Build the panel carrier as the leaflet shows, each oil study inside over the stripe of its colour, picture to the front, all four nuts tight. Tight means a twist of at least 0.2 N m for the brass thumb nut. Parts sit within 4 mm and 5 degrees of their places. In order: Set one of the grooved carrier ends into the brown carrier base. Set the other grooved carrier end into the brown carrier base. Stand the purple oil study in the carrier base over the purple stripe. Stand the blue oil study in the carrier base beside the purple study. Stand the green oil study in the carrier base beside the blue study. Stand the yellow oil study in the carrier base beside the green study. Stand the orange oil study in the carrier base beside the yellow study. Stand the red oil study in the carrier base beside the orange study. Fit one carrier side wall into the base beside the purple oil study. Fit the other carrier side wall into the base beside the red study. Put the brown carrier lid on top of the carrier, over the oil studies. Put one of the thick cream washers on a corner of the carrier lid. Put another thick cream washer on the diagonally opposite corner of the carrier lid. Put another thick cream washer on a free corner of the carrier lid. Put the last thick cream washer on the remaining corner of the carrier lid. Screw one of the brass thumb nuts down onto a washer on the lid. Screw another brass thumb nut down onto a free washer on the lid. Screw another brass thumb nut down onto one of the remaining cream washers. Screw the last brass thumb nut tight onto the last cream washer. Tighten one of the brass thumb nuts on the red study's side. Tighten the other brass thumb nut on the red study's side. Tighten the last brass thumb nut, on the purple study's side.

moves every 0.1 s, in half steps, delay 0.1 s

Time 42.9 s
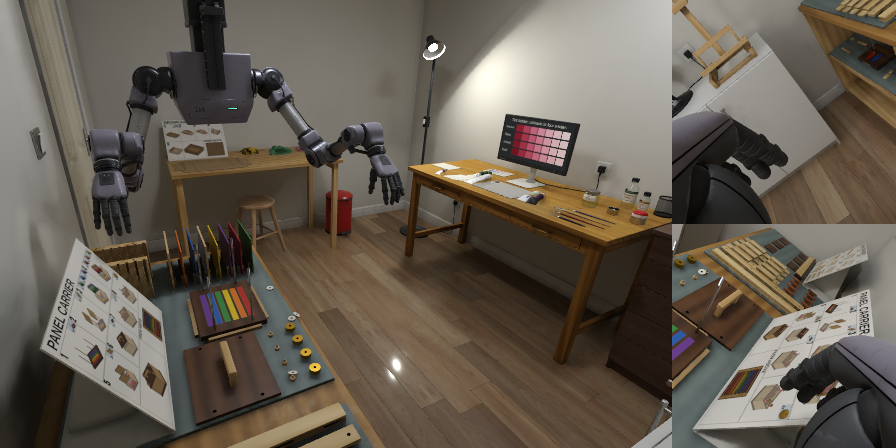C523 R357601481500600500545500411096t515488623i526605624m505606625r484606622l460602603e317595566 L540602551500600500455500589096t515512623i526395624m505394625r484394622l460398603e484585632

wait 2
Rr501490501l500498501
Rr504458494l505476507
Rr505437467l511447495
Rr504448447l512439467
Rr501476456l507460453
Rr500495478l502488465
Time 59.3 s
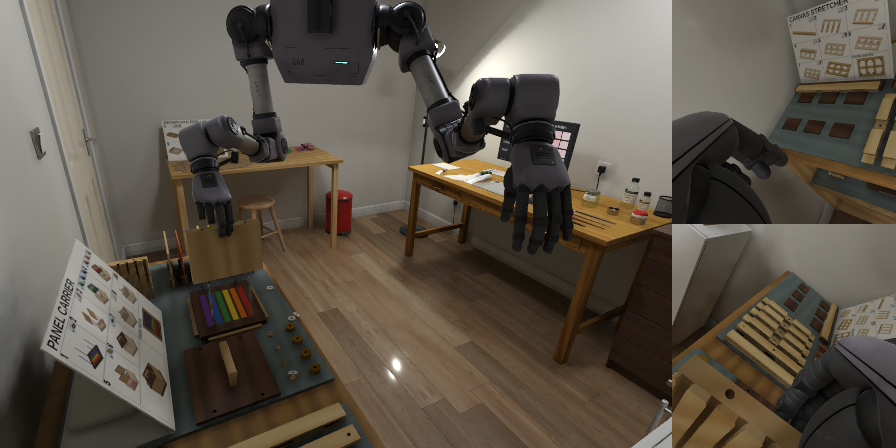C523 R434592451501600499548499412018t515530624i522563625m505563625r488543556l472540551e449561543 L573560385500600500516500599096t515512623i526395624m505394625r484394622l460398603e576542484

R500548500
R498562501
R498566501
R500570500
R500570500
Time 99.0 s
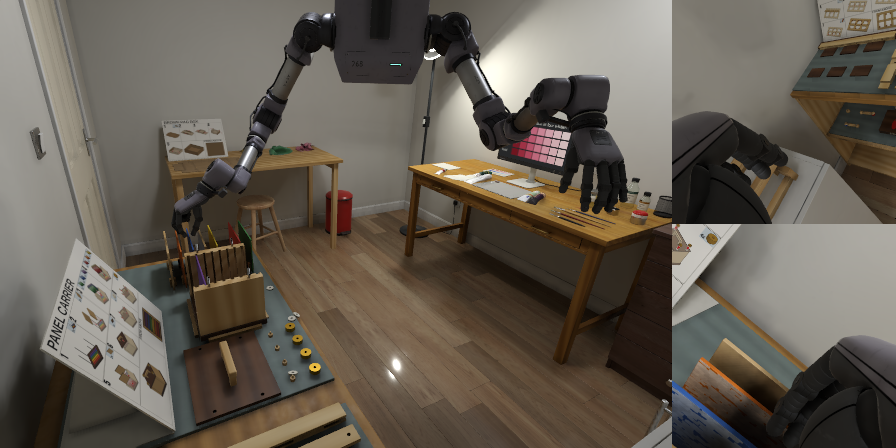C523 R382628525492600495414490449012t515533625i522560625m505560625r489540566l473538559e436547607 L625560429500600500511500599096t515512623i526395624m505394625r484394622l460398603e622542528

hold
R499510498
R499520498t500503500i500499500m500499500
R502524499t500506500i500495500m500496500
R503522501502500499500
Rt500506500i500495500m500496500
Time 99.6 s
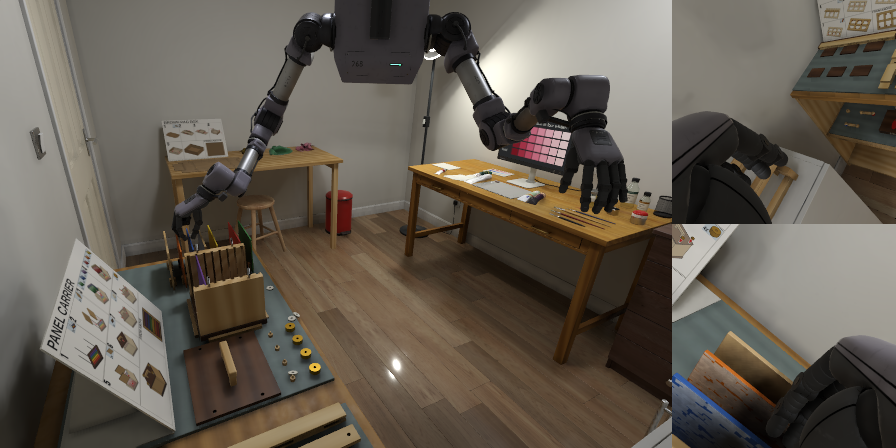C523 R382632524492600495415491449009t515535625i522559625m505559625r489540566l473538559e438549605 L625560429500600500511500599096t515512623i526395624m505394625r484394622l460398603e622542528

Rt500506500i500495500m500496500
R498500501t500501500i500499500m500496501
Rm500498500
Rt501511496i500494498m500497498r500500499
Rt502519493i499491497m500494496r500500497l500500498
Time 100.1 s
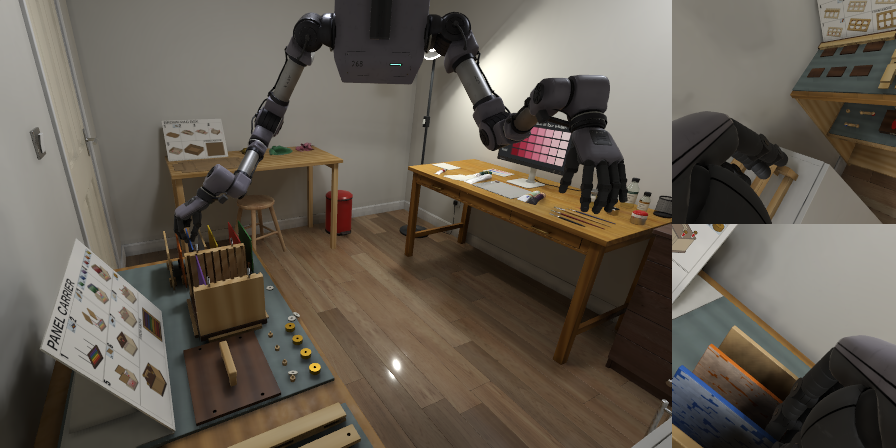C523 R382633524492600496414491449001t515539625i521555626m505554626r489540566l473538559e438550604 L625560429500600500511500599096t515512623i526395624m505394625r484394622l460398603e622542528

Rt503525489i499488495m500491494
Rt503523491i499488495m500491495r500500497l500500497
R500496500i499487495r500500497
R500488500l500500498
R501468497r500500497l500500498
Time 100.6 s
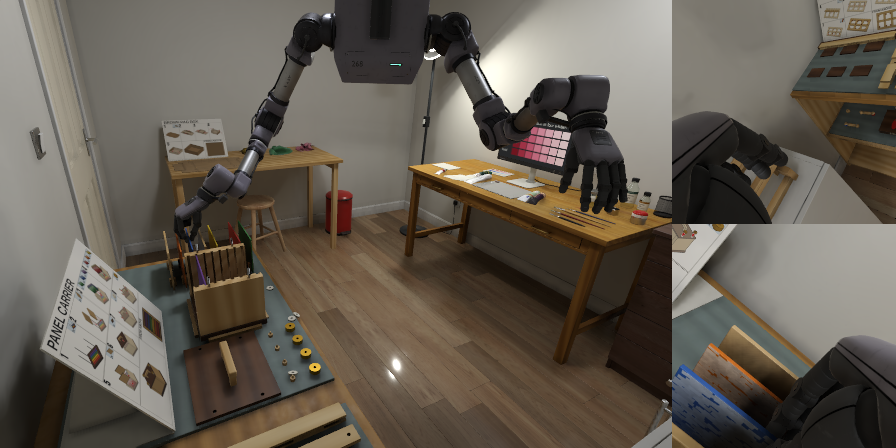C523 R382632524492600496414491449000t515541625i521555626m505554625r489540561l473538556e438549605 L625560429500600500511500599096t515512623i526395624m505394625r484394622l460398603e622542528

R503444494
R503418489r500501497l500501498
R503404489
R505398488r500501498l500501498
R507396487
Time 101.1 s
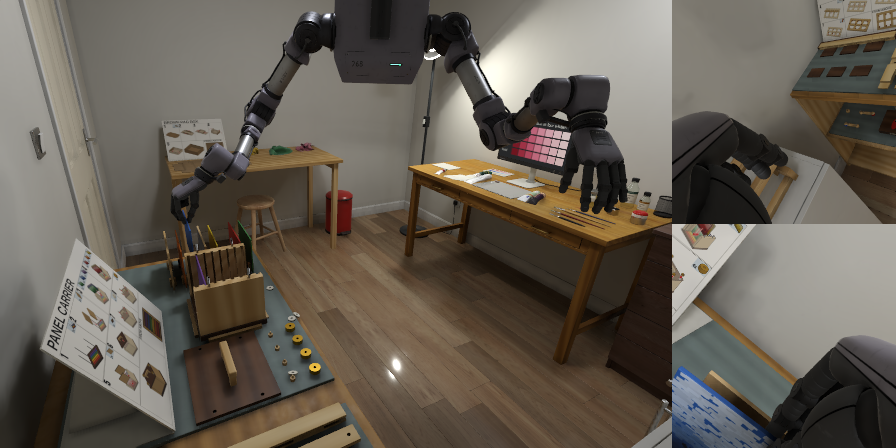C523 R383613522492600495414491449000t514541625i521555626m505554625r488541558l473539553e430542611 L625560429500600500511500599096t515512623i526395624m505394625r484394622l460398603e622542528

R506398485500500500500m500490495r500501499l500501498
R510400481
R522414465
R532432446r500501499l500501499
R542462428503500501500
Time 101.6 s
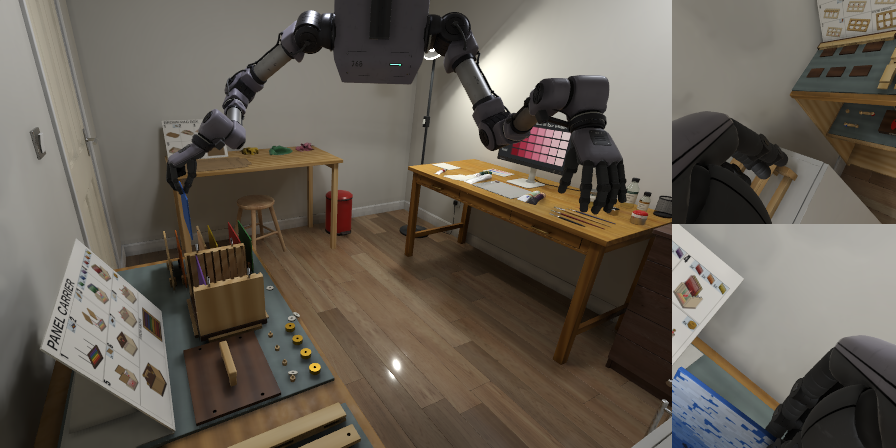C523 R388586514492600495414491449000t514541625i521555626m505554625r488542556l472540551e413525610 L625560429500600500511500599096t515512623i526395624m505394625r484394622l460398603e622542528

R552484416
R560498410
R557498409501500502500
R557500409503500501500
R557500409503500501500
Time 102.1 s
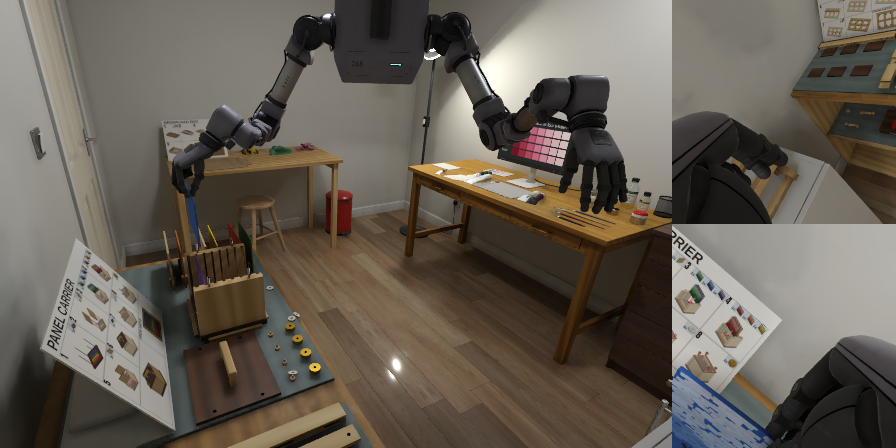C523 R402584490492600498415492449000t514541625i521555626m505554625r488543556l472540550e443554583 L625560429500600500510500599096t515512623i526395624m505394625r484394622l460398603e622542528

R556500412
R554502415501500502500
R543506430
R533514448501500502500
R517530472
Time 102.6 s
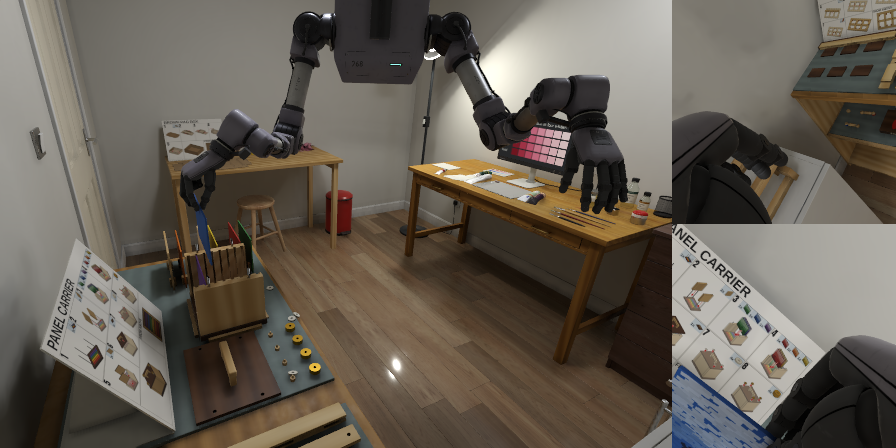C523 R415585469490600499415492449000t514541625i521555626m505554625r488543556l472540550e462557559 L625560429500600500510500599096t515512623i526395624m505394625r484394622l460398603e622542528

R506540490
R502532499
R500518500
R500512500
R498508501
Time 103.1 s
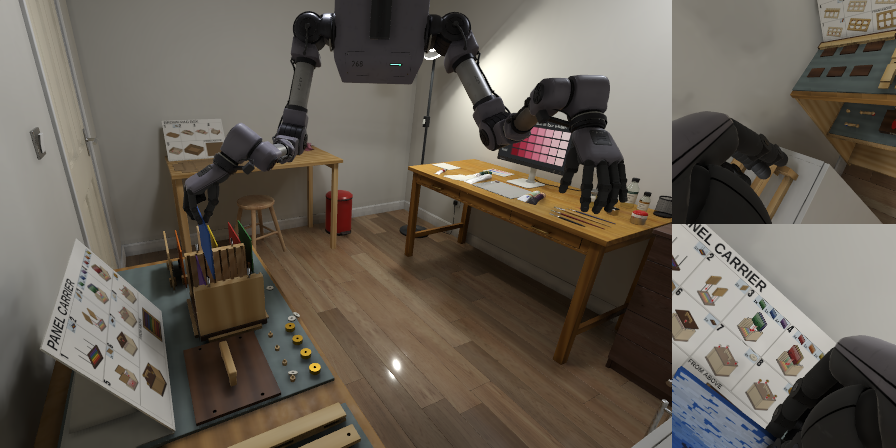C523 R416592468490600499415491449000t514541625i521555626m505554625r488543556l472540550e464557559 L625560429500600500511500599096t515512623i526395624m505394625r484394622l460398603e622542528

hold
hold
hold
R501500502500502500500
R504504503497504499500
R504508503
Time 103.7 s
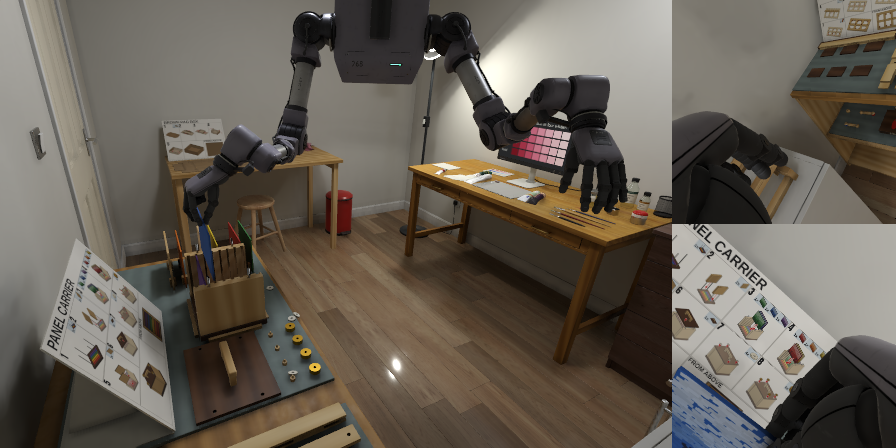C523 R416593468490600499414491449000t514541625i521555626m505554625r488543556l472540550e464557559 L625560429500600500511500599096t515512623i526395624m505394625r484394622l460398603e622542528

R502508503497500499500
R500508500
R501508497
R503506496
R502504499497502499500
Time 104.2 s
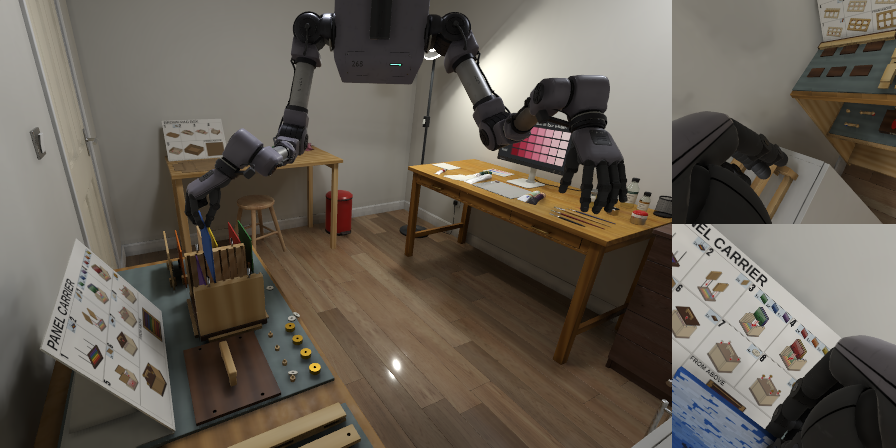C523 R417596468491600497414491450000t514541625i521555626m505554625r488543556l472540550e465558560 L625560429500600500511500599096t515512623i526395624m505394625r484394622l460398603e622542528

R498506501496502497500
R497508504496500497500
R497506504
hold
hold
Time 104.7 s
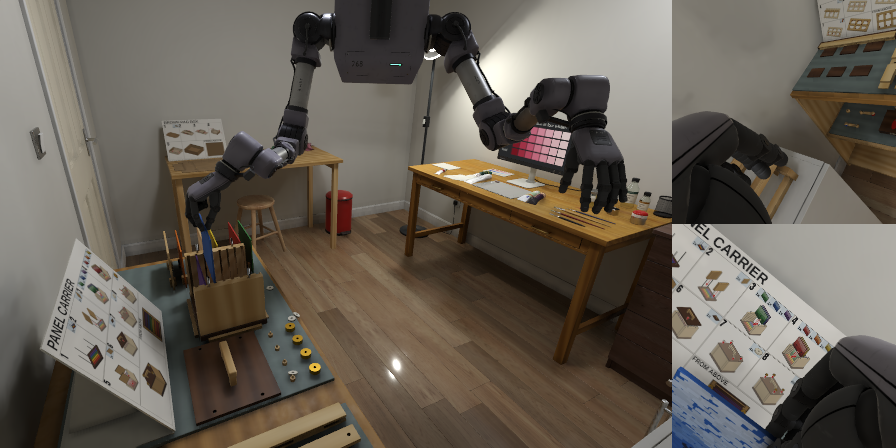C523 R417597468492600495413491451000t514541625i521555626m505554625r488543556l472540550e464558561 L625560430500600500511500599096t515512623i526395624m505394625r484394622l460398603e622542528

hold
R499520503497500499500
R497542504496500500500
R498560505494500506500
R501566502492500514500
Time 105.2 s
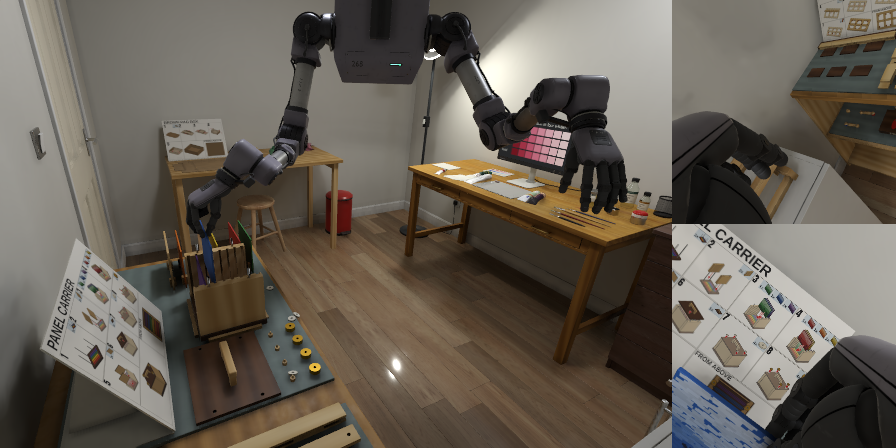C523 R416605469491599492413488451000t514541625i521555626m505554625r488543556l472540550e465559563 L625560429500600500511500599096t515512623i526395624m505394625r484394622l460398603e622542528

R504574503489500517500
R504576503487500518500
R504574503488500520500
R504566503489498517500
R503548501
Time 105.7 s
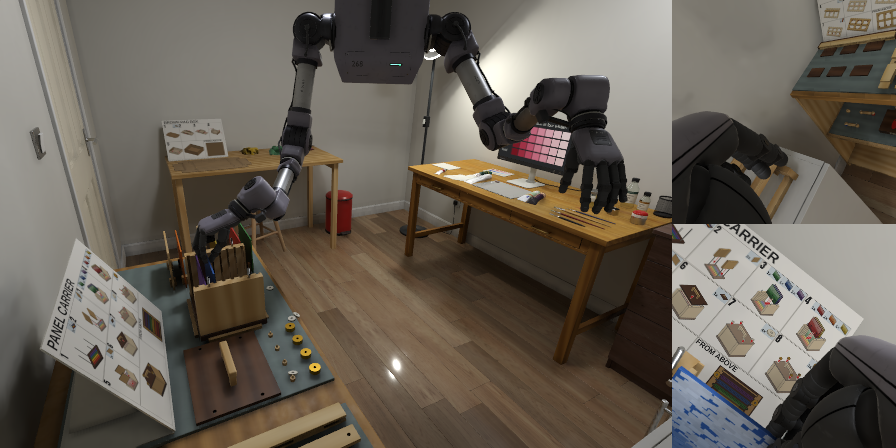C523 R416625469474595483417469453000t514541625i521555626m505555625r488543556l472540550e468559563 L625560429500600500510500599096t515512623i526395624m505394625r484394622l460398603e622542528

R500530500496500505500t504520492i499486494m500489494
R499512498
R500504500
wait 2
R501500502t501511496i499493497m500494497
Rt501500500i500499500m500499500
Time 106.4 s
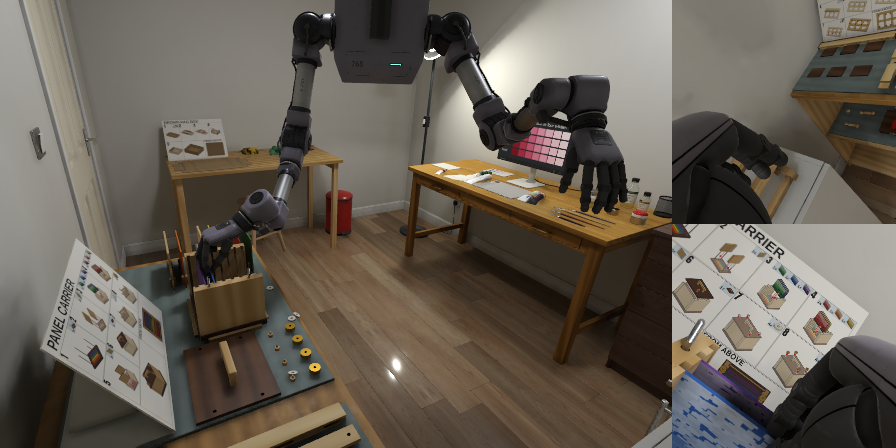C523 R416629469472594481418467453000t515541625i521555626m505555625r488543556l472540550e468558561 L625560429500600500511500599096t515512623i526395624m505394625r484394622l460398603e622542528

R501500502t500499500i500501500m500501500
R502496503
R503476510502500499500t500499500i500501500m500501500
R503452517503500496500m500501499
R503434535503500494500t500495500i500504499m500504499r500500501l500500501
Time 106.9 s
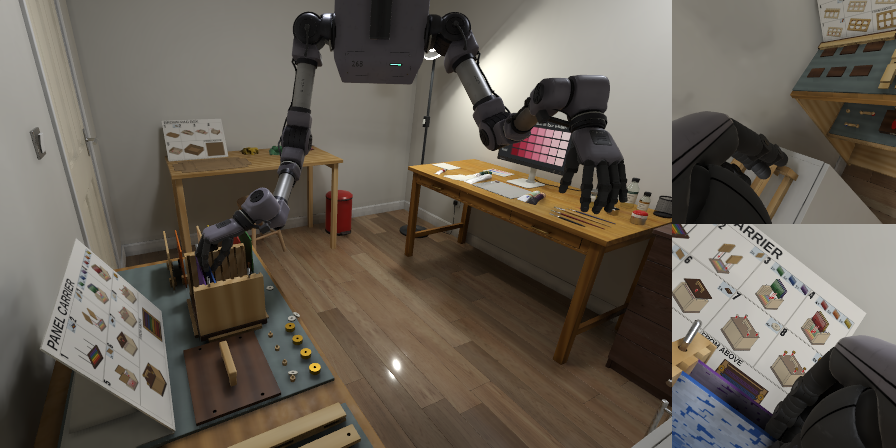C523 R417627470472594482418467453003t515540625i521558626m505557626r488543556l472540550e468559564 L625560429500600500511500599096t515512623i526395624m505394625r484394622l460398603e622542528

R502432556505500493500t500494499r500499505l500499504
R502452577506498494500i500503499m500503500l501498506
R504476589506498494500t500497500r500499505l501498506
R504500598505500493500r500499505l500498505
R503516597505500493500i500499500m500499500r500499505
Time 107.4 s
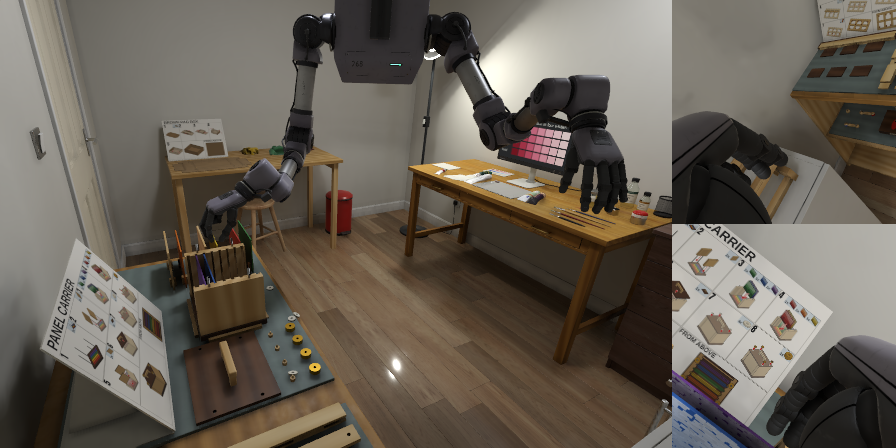C523 R418613487479597486416475451012t515534624i522561625m505561625r488542561l473538556e468562585 L625560429500600500511500599096t515512623i526395624m505394625r484394622l460398603e622542528

R505524596506500494500r500499504l500500502
R505526596506500494500r500499502
R505526596505500493500
R504528598505500493500
R503526597506500494500
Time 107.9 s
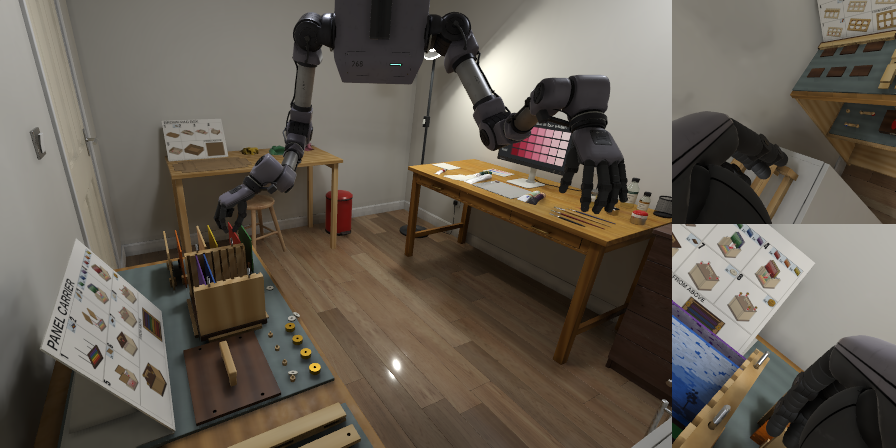C523 R420620517486599491415483450012t515533625i522560625m505560625r489540566l473538559e465556614 L625560429500600500511500599096t515512623i526395624m505394625r484394622l460398603e622542528

R505526596506500494500
R504524589503500494500
R504522580503500494500
R503522558
R502518533501500497500
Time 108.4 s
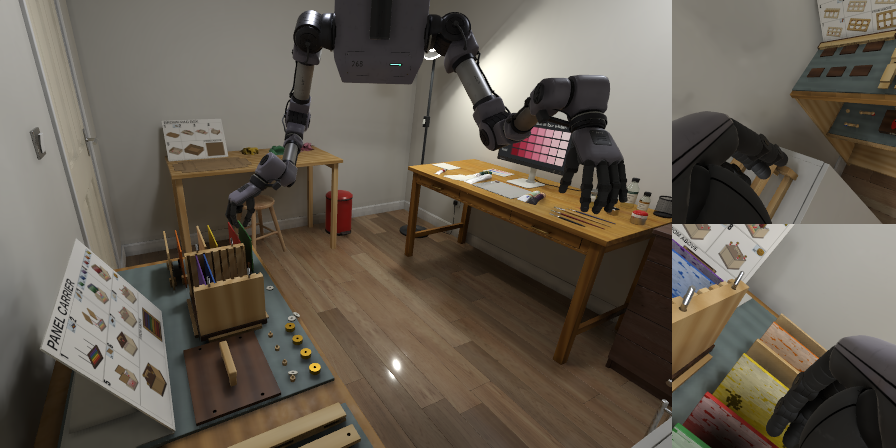C523 R422626542492600495414490449012t515533625i522560625m505560625r489540566l473538559e463547630 L625560430500600500511500599096t515512623i526395624m505394625r484394622l460398603e622542528

R502510515502500499500
hold
hold
hold
R500512500
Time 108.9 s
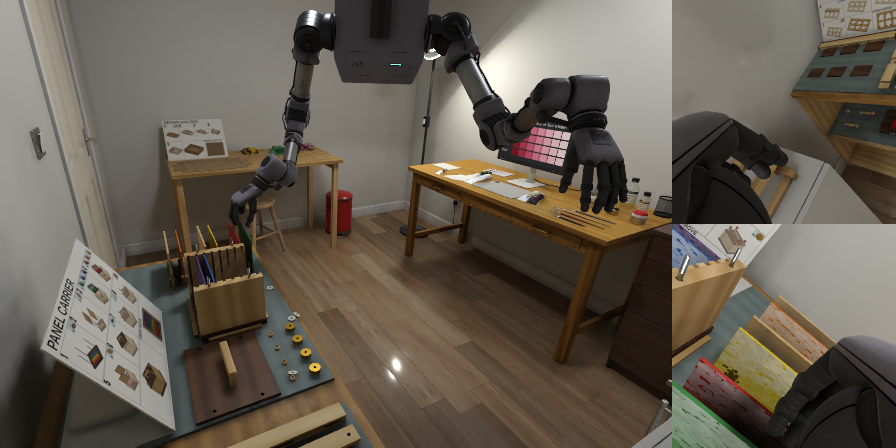C523 R422628545492600495414491449012t515533625i522560625m505560625r489540566l473538559e463547631 L625560429500600500511500599096t515512623i526395624m505394625r484394622l460398603e622542528

R500522500t500503500i500499500m500499500
R500524500t500506500i500495500m500495500
R499520498
R499512498t500506500i500495500m500495500
R500504500t500505500i500495500m500495500
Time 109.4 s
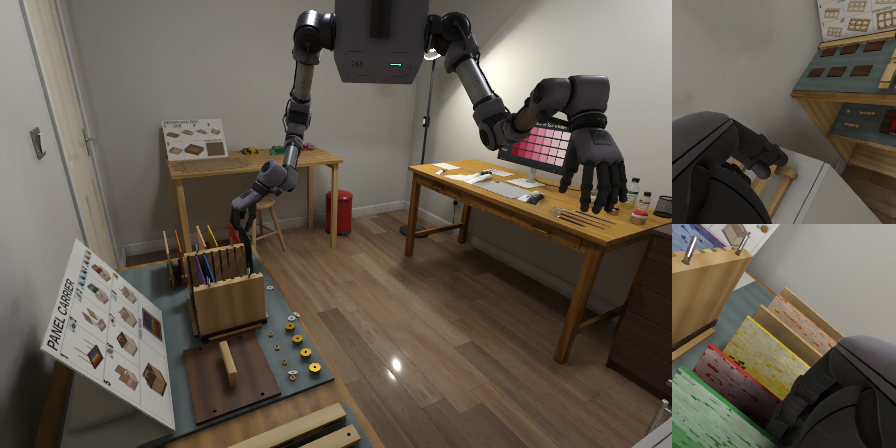C523 R422633544492600496414491449003t515538625i521556625m505556625r489540566l473538559e464548629 L625560429500600500511500599096t515512623i526395624m505394625r484394622l460398603e622542528

Rt500502500i500499500m500497500
Rt501510496i500496498m500497498r500500499l500500499
Rt502518493i499492497m500494496r500500497l500500497
Rt503523489i499489495m500491494
Rt503521491r500500497
Rt503521491i499488495m500490495r500500497l500500498
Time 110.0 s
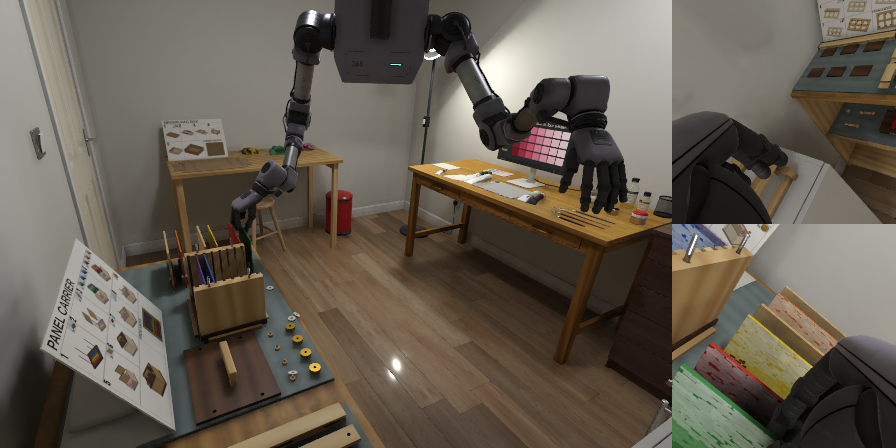C523 R422634545492600496414491449000t515541624i521555625m505554625r489540563l473538557e464548628 L625560429500600500511500599096t515512623i526395624m505394625r484394622l460398603e622542528

R500496500l500500498
R500488500r500500497l500500498
R501468497r500501497l500501498
R502444495
R503422489r500501497l500501498
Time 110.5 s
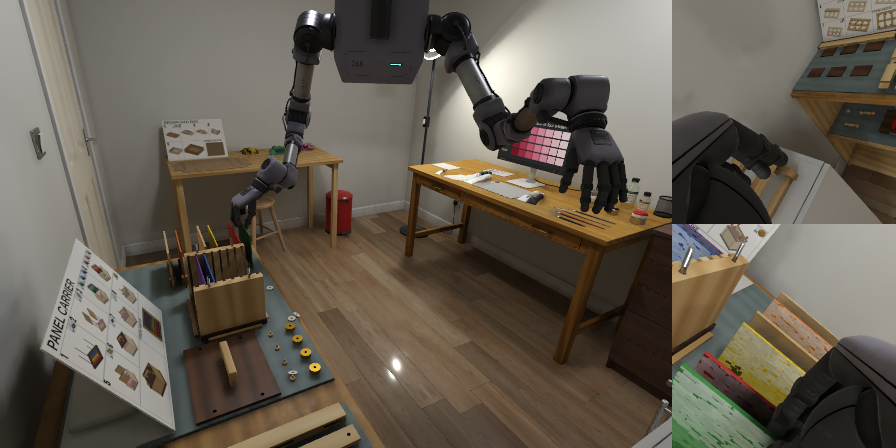C523 R422627544492600495414491449000t515541624i521555625m505554625r488541559l473539554e463546631 L625560429500600500511500599096t515512623i526395624m505394625r484394622l460398603e622542528

R505406488
R507398487
R505396488r500501499l500501498
R507398487
R505402481
